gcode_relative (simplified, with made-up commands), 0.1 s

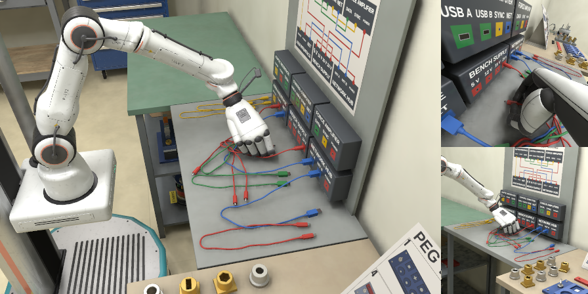R 710 -25 -3, 39 5 -92, 13 -99 0, 0, tips 25 52 153, 26 80 155, 9 62 99, -14 57 89, -30 56 80. Base. Camera 428 -953 775, 11 78 -62, 99 -16 -3

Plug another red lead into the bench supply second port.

M100 (middle) 0.0 0.0 -1.6
M100 (ring) 0.0 0.1 -1.0
M100 (little) 0.5 0.2 -1.0
